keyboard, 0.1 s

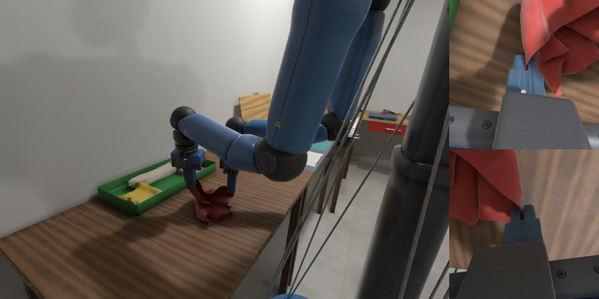R 41 403 754, -2 100 -4, 22 4 97, 3. L -94 356 692, 6 98 16, 97 -2 -26, 2. Base. Camera 456, 1 32 95, 100 -4 0

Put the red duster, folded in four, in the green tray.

R> r2 q2 z2 L> z2
